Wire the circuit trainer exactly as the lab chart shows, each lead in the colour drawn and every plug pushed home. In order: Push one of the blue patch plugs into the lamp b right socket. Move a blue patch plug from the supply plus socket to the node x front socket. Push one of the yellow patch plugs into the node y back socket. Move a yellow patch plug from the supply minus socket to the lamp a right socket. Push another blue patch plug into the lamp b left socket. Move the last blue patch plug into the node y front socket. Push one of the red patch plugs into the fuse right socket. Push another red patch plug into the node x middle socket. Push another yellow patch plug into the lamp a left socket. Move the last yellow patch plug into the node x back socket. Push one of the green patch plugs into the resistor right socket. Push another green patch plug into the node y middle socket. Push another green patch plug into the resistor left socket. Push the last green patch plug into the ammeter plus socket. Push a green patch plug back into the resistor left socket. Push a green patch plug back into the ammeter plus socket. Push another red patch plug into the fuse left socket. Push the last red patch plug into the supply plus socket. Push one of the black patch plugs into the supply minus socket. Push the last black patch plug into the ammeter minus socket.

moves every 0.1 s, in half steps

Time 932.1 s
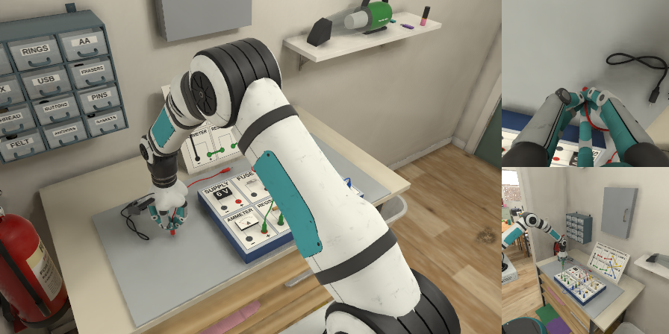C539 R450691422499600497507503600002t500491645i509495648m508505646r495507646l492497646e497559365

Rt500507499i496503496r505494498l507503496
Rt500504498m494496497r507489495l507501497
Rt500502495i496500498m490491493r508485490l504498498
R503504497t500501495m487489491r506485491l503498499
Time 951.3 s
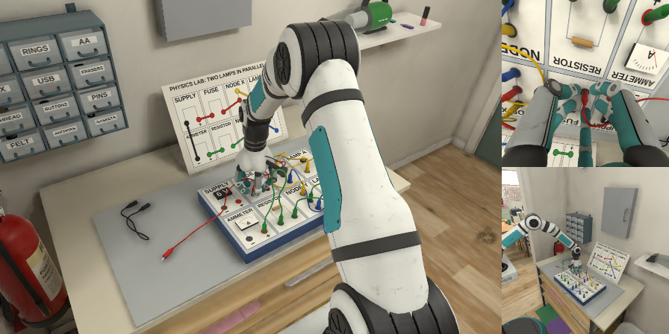C539 R505683453500600500401500513033t500476647i523493647m514520646r486520646l477493646e525556377

R500436500
R501442498
R502444499
R502444499
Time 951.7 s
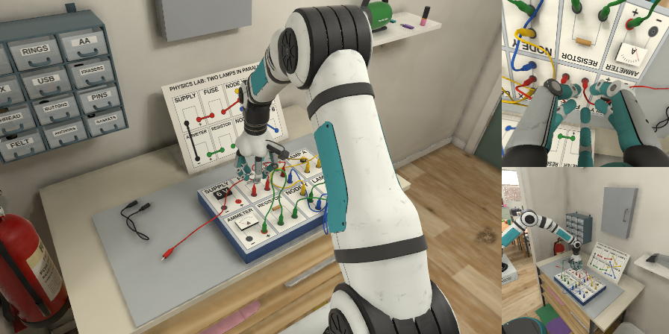C539 R505671453500600501401500512033t500476647i523493647m514520646r486520646l477493647e526550372

R501446498
R501446498
R499448498
R500452500
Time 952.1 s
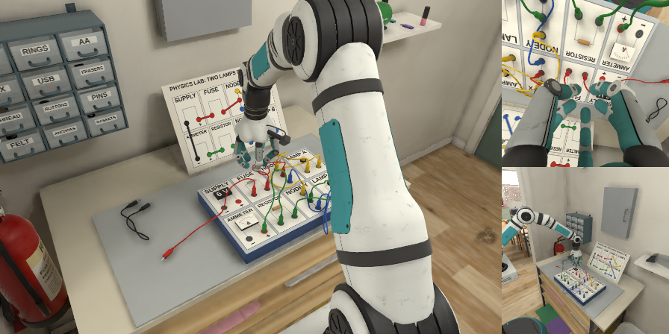C539 R505660453500600500401500513033t500476647i523493647m514520646r486520646l477493647e527545368

R502468499
hold
hold
hold
hold
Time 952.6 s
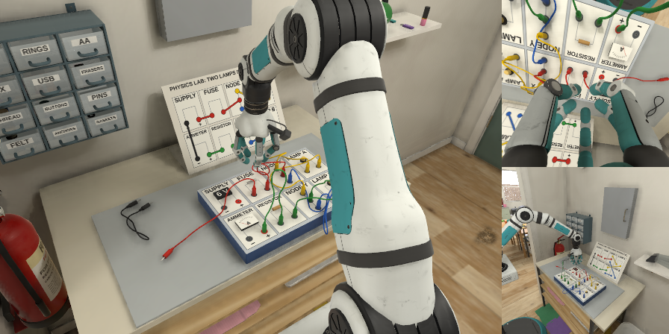C539 R505657453500600500401500512033t500476647i523493647m514520646r486520646l477493647e528544367

R481498484500514500500t500501497i530490506m500500492r500500492l469490506
R462496469500528500500t500499489i589471482m502503489r498503489l410470483
R452494461500534500500t500498487
R454496463500534500500i560480476m502502493r498502493
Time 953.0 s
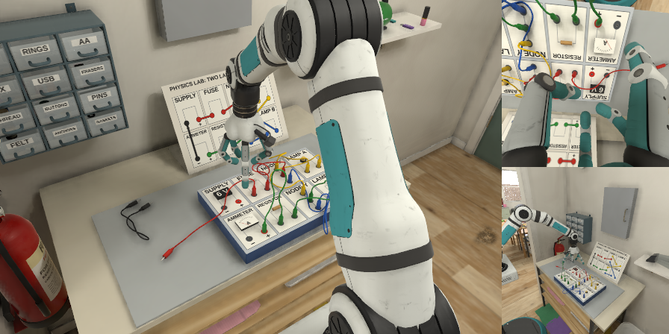C539 R497657447500600500405500532035t500475635i601468639m515521636r485521636l398467638e525542364

R455496465500534500500
R457496466500532500500
R475496478499520502500t500500498m500500499r500500499
Rt500500499l497499497
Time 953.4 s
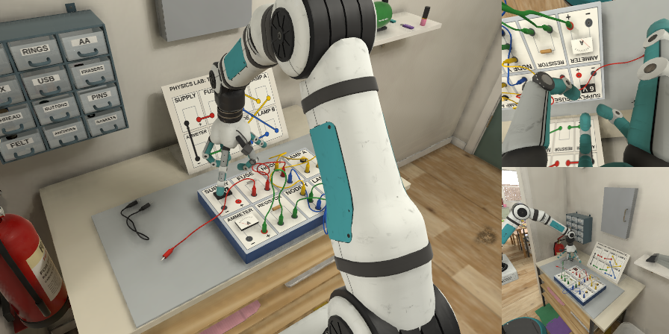C539 R490656441500600500413500549036t500474632i612463630m515521633r485521633l389464631e522540360

R502498499
R502498499500500500500
hold
hold
Ri501500498l494499494
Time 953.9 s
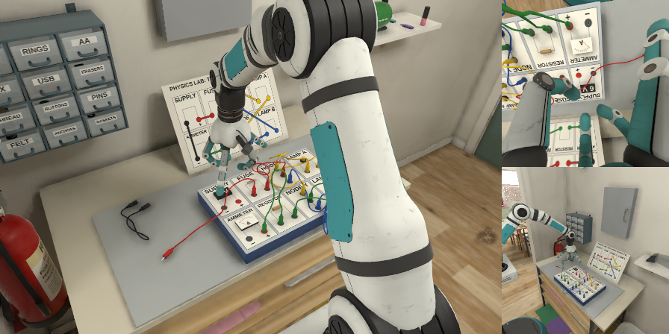C539 R490656441500600500413500549036t500474632i612463629m515521633r485521633l389464631e522540361

Ri492503507l502501502
Ri484505512l514505511
Ri484505512
Ri483505511l516505512
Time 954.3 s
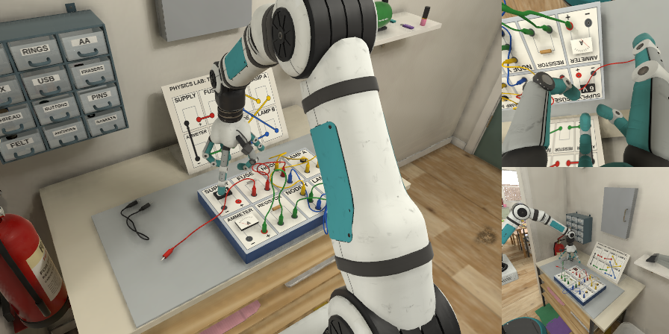C539 R490656441500600500413500549036t500474632i598468640m515521633r485521633l400468640e522540361

Ri482506509l517505510
Ri482506508l518506509
Ri482506507l518506508
Ri481506505l519506507
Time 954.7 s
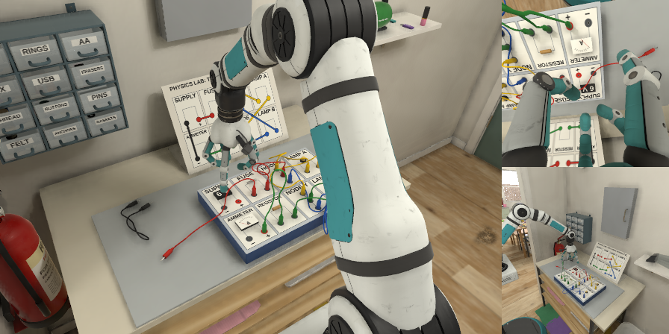C539 R490656441500600500413500549036t500474632i578475650m515521633r485521633l420474650e522540361

Ri481506504l519506505
Ri481506503l519506504
Ri481506502l514505502
R501494498i482506500l512504501
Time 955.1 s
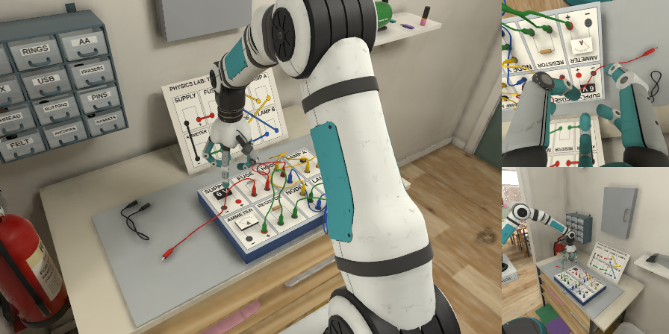C539 R490656441500600500413500549035t500475633i555482653m515521633r485521633l440481655e522540361

R493472491498508501500i486505499l509503500
R481450483496520501500i490503498l508502499
R461440463495534504500i492503498l507502499
R442444448493544504500i493502498l506502499
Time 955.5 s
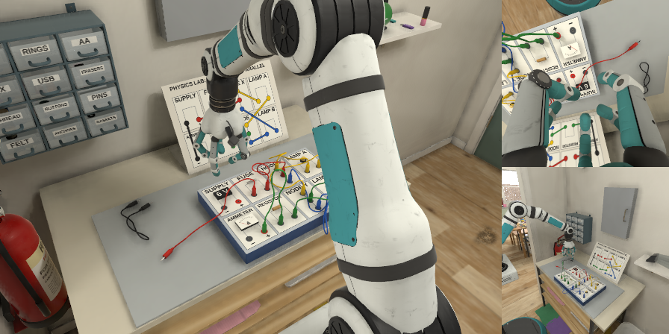C539 R484646436498600497423500564036t500474632i542486651m515521633r485521633l450484654e522537356

R426462433490556503500i493502497l506502498
R416484428486564502500i494502497l506502498
R416508428484568502500i495502497l506502498
R424530434484570500500i496501498l506502498
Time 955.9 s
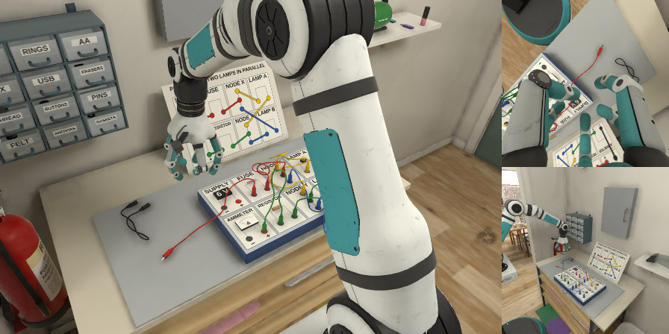C539 R466645421494599490461507592036t500474632i535489648m515521633r485521633l457486652e518535350

R436556443483570498500l506502498
R448576456483570498500l506502497
R464596468483570498500l505502497
R477608477482568497500l505502497
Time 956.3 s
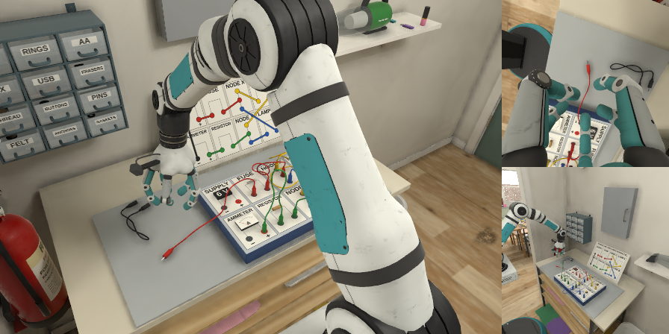C539 R455662412489598482512519597036t500474632i533489647m515521633r485521633l464488648e510540354

R483612482482562495500
R485610483484554496500
R486600485489544497500l501500499
R489588489491532498500
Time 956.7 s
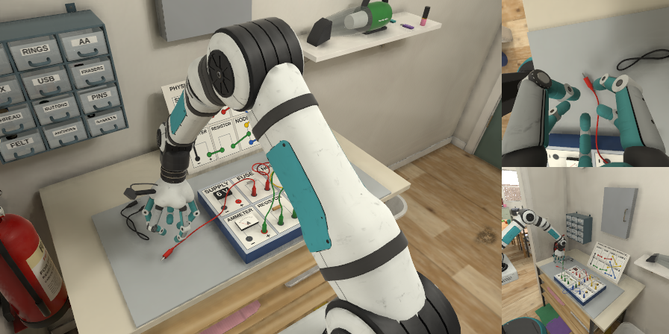C539 R451685409485596476547528584036t500474632i533489647m515521633r485521633l467489647e503552364

R491572490496516499500
R495554491
R498528494
hold
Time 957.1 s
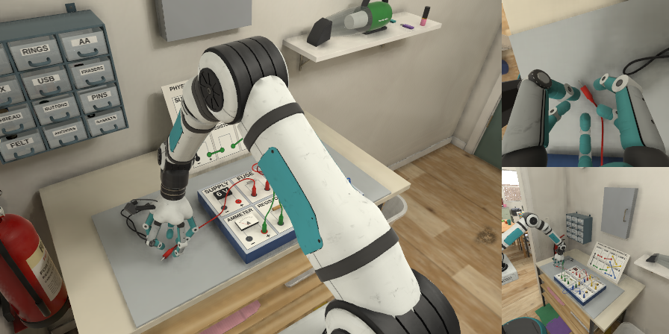C539 R449695407485596475550529581036t500474632i533489647m515521633r485521633l467489646e500559367

hold
R502498501
hold
R501502504500498500500
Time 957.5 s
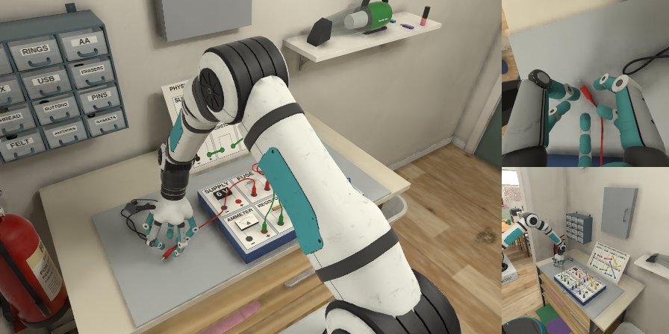C539 R449695407485596475550529581036t500474632i533489647m515521633r485521633l467489646e500559367

R501506504
R501506502500498500500
hold
hold
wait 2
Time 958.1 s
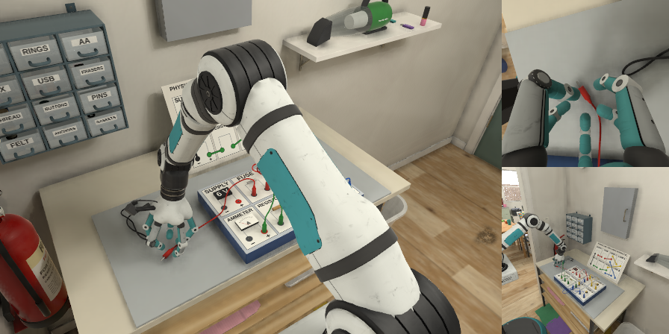C539 R449696408485596475549529582036t500474632i533489647m515521633r485521633l467489646e499561368

hold
R504498501
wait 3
Ri498501500l502501500
hold
Ri496502499l504501499
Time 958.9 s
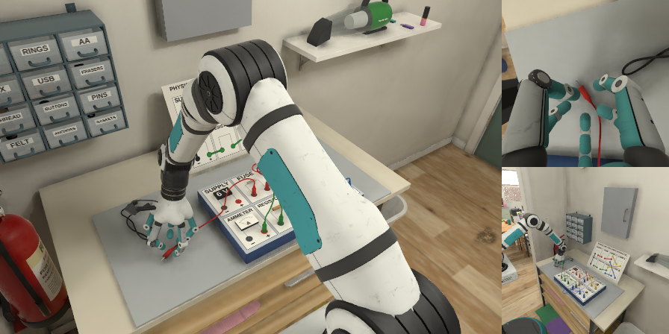C539 R449696408485596475549529582036t500474632i532490647m515521633r485521633l468490646e499561368

Ri496501499l504501499
Ri496501499l504501499
Ri496501499l504501499
Ri496501499l504501499
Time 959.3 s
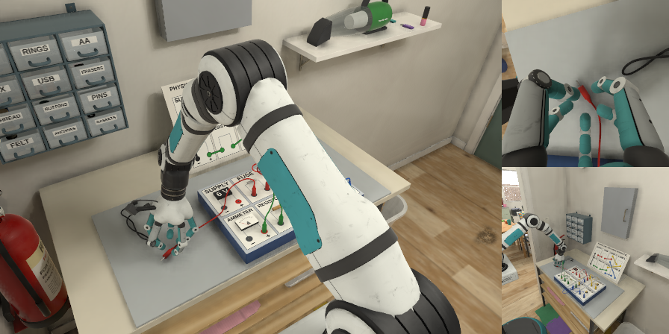C539 R449696408485596475549529582036t500474632i527491646m515521633r485521633l473491645e499561368

Ri496501499l504501499
Ri496501498l504501498
Ri496502498l504501498
Ri496502498l504501498
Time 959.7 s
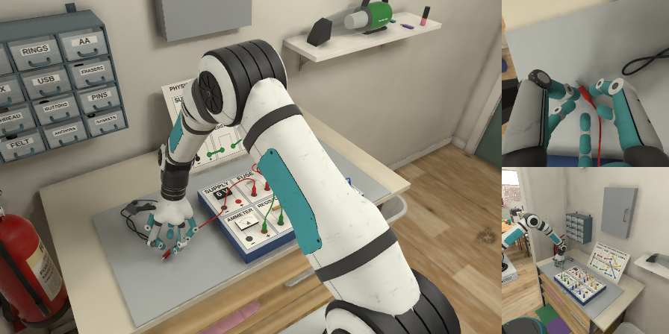C539 R449696408485596475549529582036t500474632i523492644m515521633r485521633l477492643e499561368

Ri496502498l504501498
Rl503501499
R502506499i497501499
R502516499i497501498l502501499
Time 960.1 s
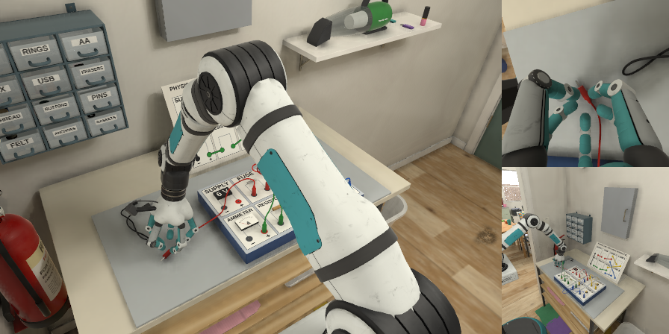C539 R449698408485596475549529582036t500474632i519494642m515521633r485521633l480493642e499561368

R502522499i497501498l502501499
R502518499i497501498l502501499
R504512499l502501499
R504506499i498500499l502501499
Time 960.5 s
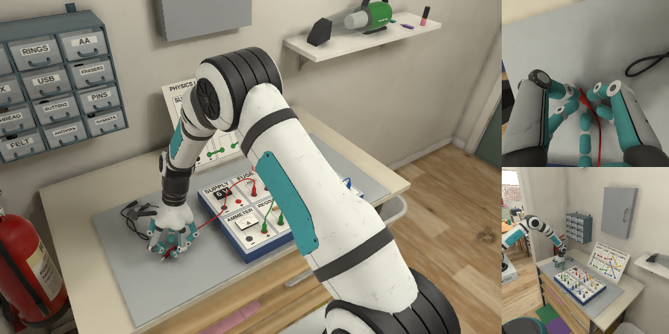C539 R449701408485596475549529582036t500474632i516495641m515521633r485521633l482494641e498564370

R502504499i498500500
R502502499l502501500
Ri498501500l502501500
R504500499i498501499
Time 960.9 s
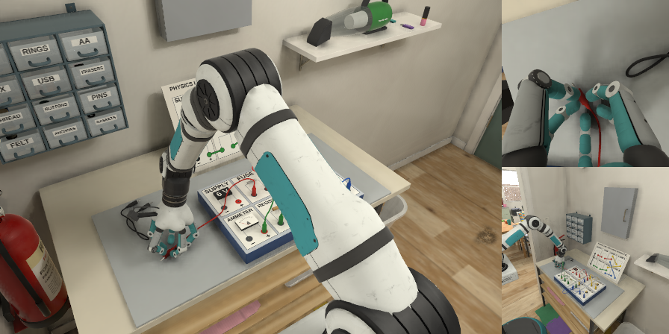C539 R449702408485596475549529582036t500474632i514495640m515521633r485521633l484495641e498565370

Ri498501499l502501499
R502500499i497501499l503501499
R502500499i498501499
Ri498501499l503501499
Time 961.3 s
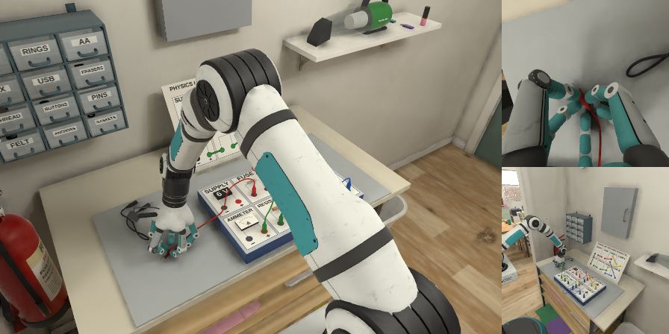C539 R449702408485596475549529582036t500474632i512496639m515521633r485521633l487496640e498565370

Ri498501499l503501499
R502500499l503500498
Ri497501498
hold
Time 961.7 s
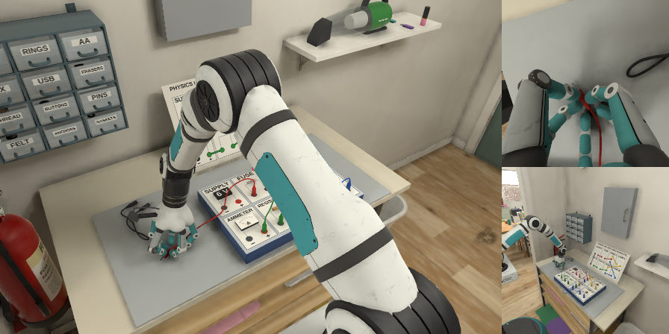C539 R449703408485596475549529582036t500474632i511497639m515521633r485521633l488496639e498565370

hold
R502502499i498500499
R504504499
R504504499
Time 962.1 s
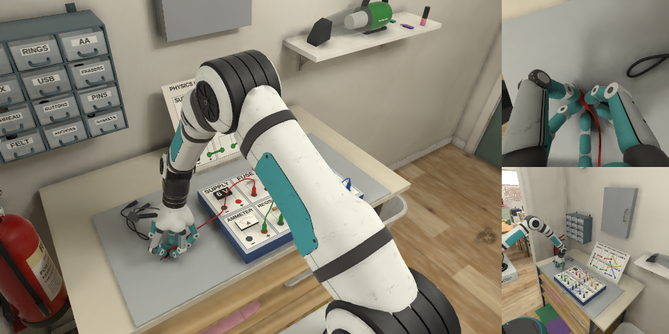C539 R449703408485596475549529582036t500474632i511496639m515521633r485521633l488496639e498565370

Rl501501500
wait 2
Ri490503496l510504496
Ri489504495l511504495
R502504499
Ri490503494
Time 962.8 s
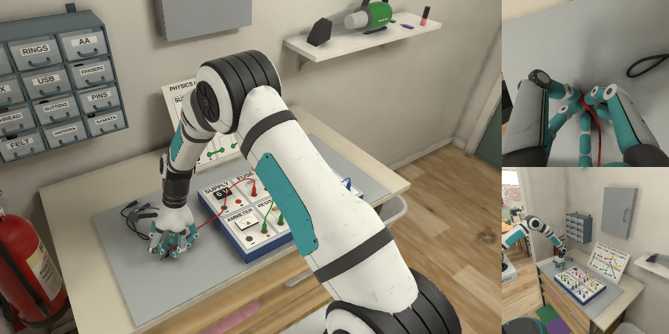C539 R449703408485596475549529582036t500474632i510497639m515521633r485521633l488497640e498565370

Ri490502494
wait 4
R504496499
R504486499
R502470499
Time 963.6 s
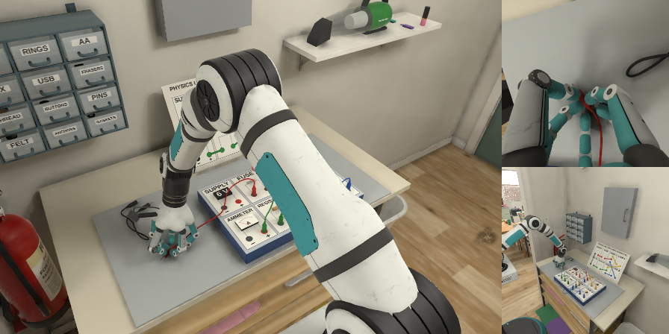C539 R449702408485596475549529582036t500474632i510498640m515521633r485521633l489498640e498564370

R502456499l510501494
R502450499
R504454499
R502472499
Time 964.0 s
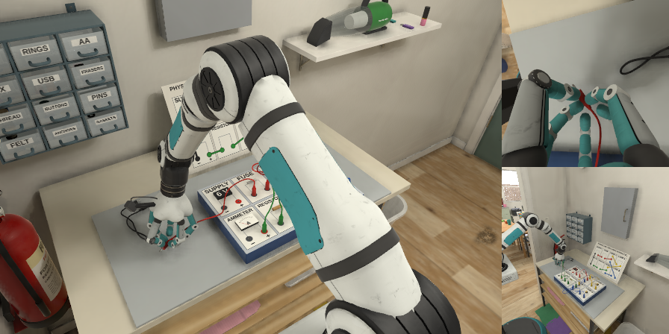C539 R449693408485596475549529582036t500474632i510498640m515521633r485521633l489498640e500558367

R502488499
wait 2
Rm501501504r499501504
hold
Rm501501504r499501504
Rm501502504r499502504
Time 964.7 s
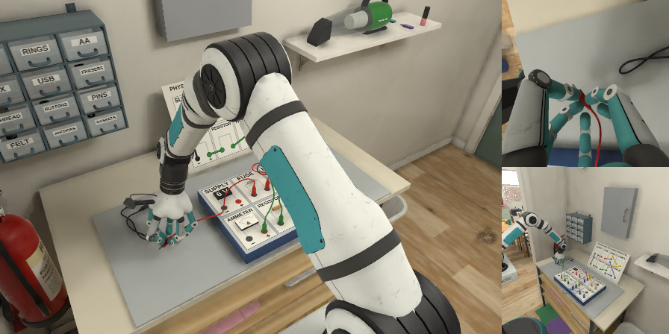C539 R449691408485596475549529582039t500474632i510498640m517523637r483523638l489498640e500558367

Rm502503504r498503504
Rm502503504r498503504
Rm502504504r497504504
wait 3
Rm503504504r497504504
hold
